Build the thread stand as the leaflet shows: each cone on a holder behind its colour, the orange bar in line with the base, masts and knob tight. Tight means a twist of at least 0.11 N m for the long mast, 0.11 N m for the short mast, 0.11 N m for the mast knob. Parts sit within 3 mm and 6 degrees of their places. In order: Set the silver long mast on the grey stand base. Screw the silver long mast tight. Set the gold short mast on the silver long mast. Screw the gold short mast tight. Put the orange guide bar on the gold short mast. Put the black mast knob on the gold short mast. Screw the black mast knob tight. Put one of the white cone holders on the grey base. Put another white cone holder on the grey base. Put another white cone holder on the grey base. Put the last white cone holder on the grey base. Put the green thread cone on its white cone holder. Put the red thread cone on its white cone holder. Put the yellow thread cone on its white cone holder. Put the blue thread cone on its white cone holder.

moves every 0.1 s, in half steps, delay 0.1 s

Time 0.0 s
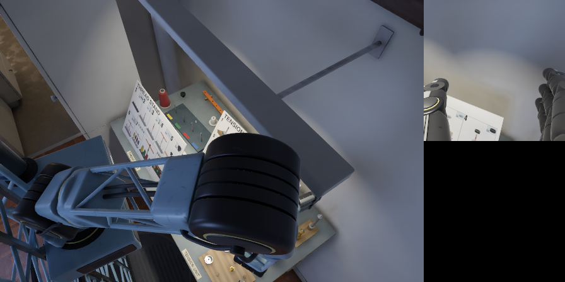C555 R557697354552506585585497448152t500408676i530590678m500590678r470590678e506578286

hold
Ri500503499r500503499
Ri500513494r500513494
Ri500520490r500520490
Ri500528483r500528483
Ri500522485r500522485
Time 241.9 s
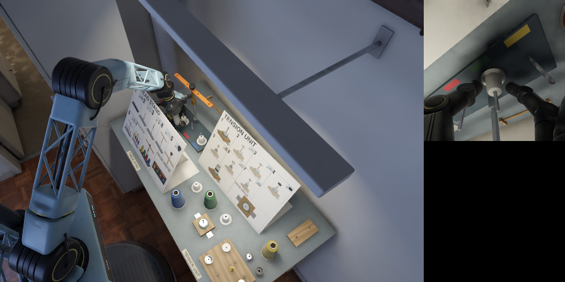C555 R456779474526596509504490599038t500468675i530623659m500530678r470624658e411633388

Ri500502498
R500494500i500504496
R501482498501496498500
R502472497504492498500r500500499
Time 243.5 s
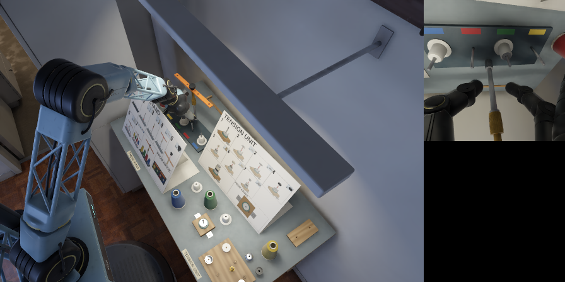C555 R465758466525588540433486573038t500468675i530618663m500530678r470625657e421615361

R538484458497468498500e560492437
R536476457496472499500e557492435
R536468457493476500500e549494436
R539454457490480500500e539490437
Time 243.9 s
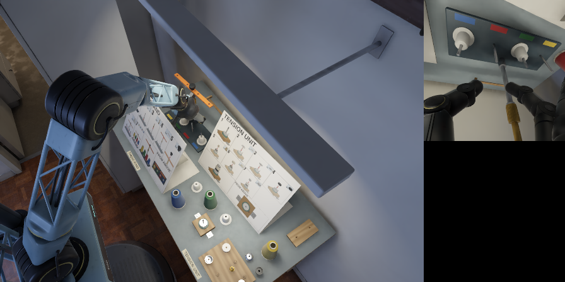C555 R473753457518589541419490557038t500468675i530619662m500530678r470625657e432613348

R541442458489484502500e530488435
R536434454489492502500e511482441
R528440451490502503500e490476453
R522446439494516501500e465466457
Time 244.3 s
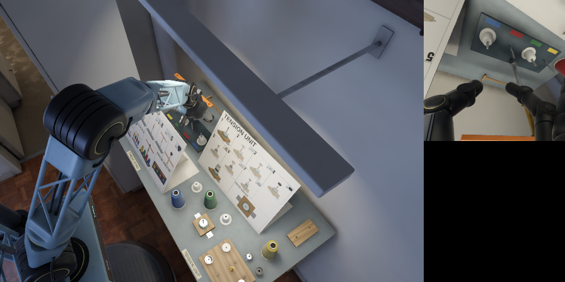C555 R480741447515592536415494552038t500468675i530619662m500530678r470625657e434609336

R518456424500530500500t500499500m500501500
R518472404505540504500
R519488392507546507500
R523508386507550515500
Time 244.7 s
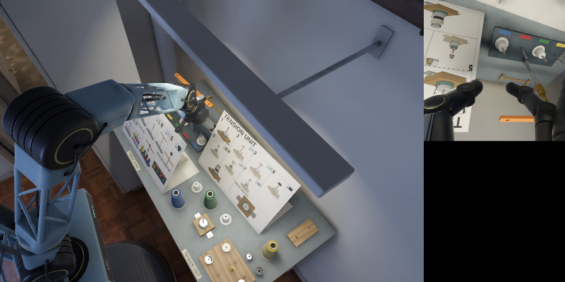C555 R484734428522592533432490572039t500468675i530619662m500530678r470625657e422601326

R528524387506550522500
R529544392502548531500
R526558400500546537500
R509566413497540535500
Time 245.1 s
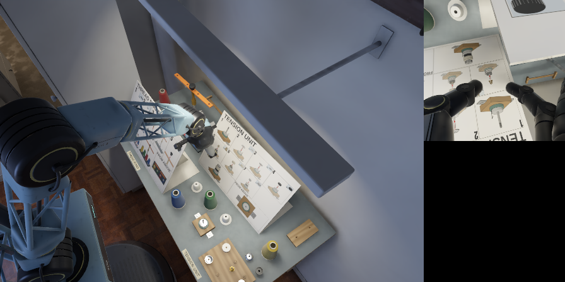C555 R489741408517594530460479589040t500467675i530619662m500530678r470625657e423599319

R492568420496534529500
R472568430494528523500
R460568439493522517500
R459564455495514511500
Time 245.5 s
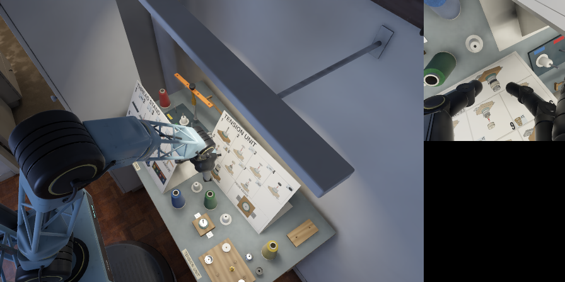C555 R484757390503597524490476597040t500467675i530619662m500530678r470625657e432603315

R463558466497510508500
R472548477499506504500
R479538488500502503500
R489522495
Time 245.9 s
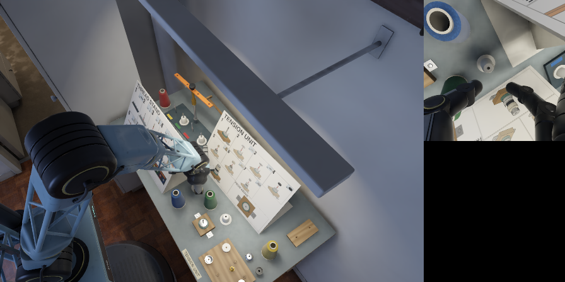C555 R479767385501597523495477597040t500467675i530619662m500530678r470625657e436605316

hold
hold
hold
R497516498499504502500
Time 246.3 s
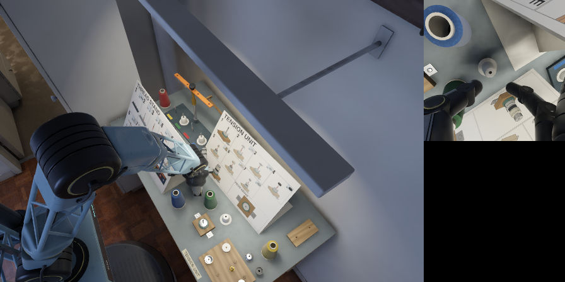C555 R478769385501597523495477597040t500467675i530619662m500530678r470625657e437606317

R492534497498506503500
R491546499498506503500
R491548499500502503500t500501500m500499500
R493540500t500502500i500505495m500496499r500499501
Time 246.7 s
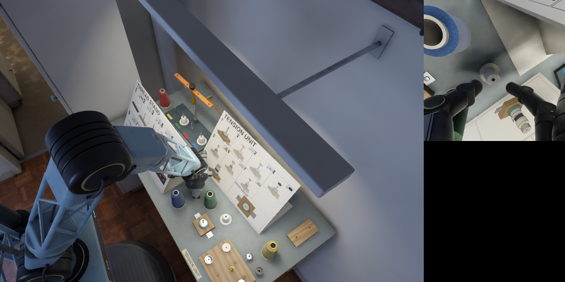C555 R476776384499597522499478597040t500467675i530619662m500530678r470625657e441609320

R497528500502500501500t500501500i500506495m500499500r500499500
R498516503m500498500
R499512502t500504499i500503497m500493498r500497502
Rt500499500i500503497m500500501r500501499
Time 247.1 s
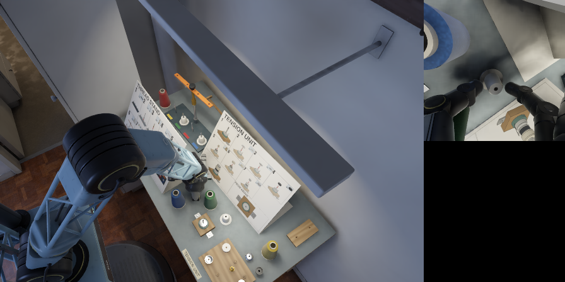C555 R475782385498597523499477597035t500469675i530623658m500527677r470623658e447613322

Rt500503500i500500499m500496499r500500501
Rt500500501i500502498m500501501r500502499
Rt500503501m500497501
Rt500506501m500497501
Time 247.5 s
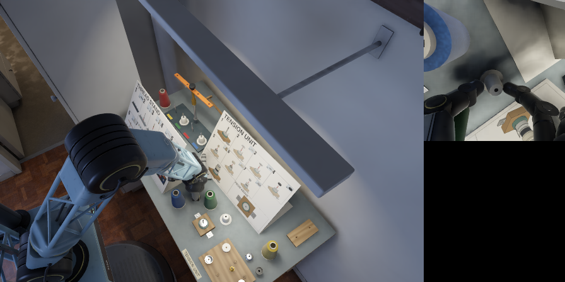C555 R475782385498597523499477597032t500470676i530624657m500525677r470625657e447613322

Rt500510500m500496500
Rt500505500m500494500
Rt500502499m500495499
Rt500504498i500495504m500488496r500499500
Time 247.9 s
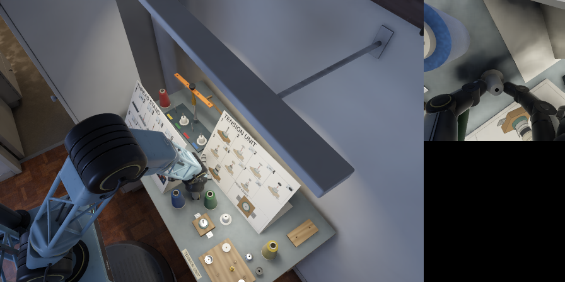C555 R475782385498597523499477597025t500475677i530625657m500523679r470622659e447613322

Rt500509496i500493506m500482493r500495504
Rt500512496i500493506m500482493r500492506
Rt500513496i500492506m500482494r500493505
Ri500492506r500496503
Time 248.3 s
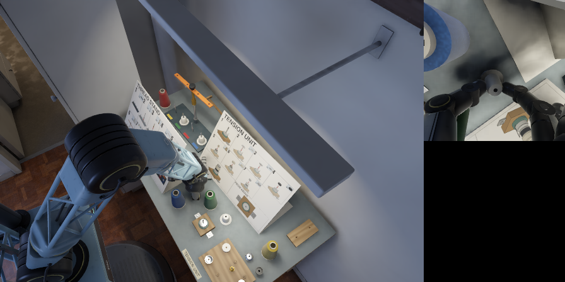C555 R475782385498597523499477597023t500475676i530617663m500521678r470610669e447613322

Ri500492506r500499501
Rt500512496i500492505m500482493
R500496500i500492505r500501499
R499480502i500492505
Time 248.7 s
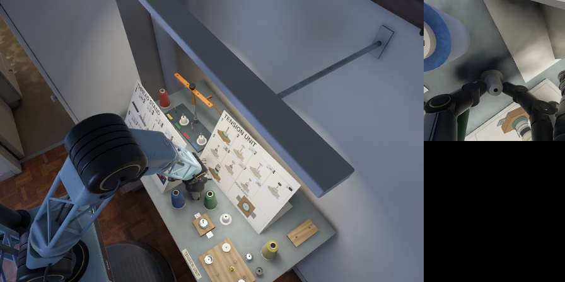C555 R475782385498597523499477597022t500475676i530607670m500521678r470608670e447613322

R502458504501502498500i500492505
R512436511504502495500i500491504r500497502
R524420518507502493500i500494503r500495503
R542410531510502490500
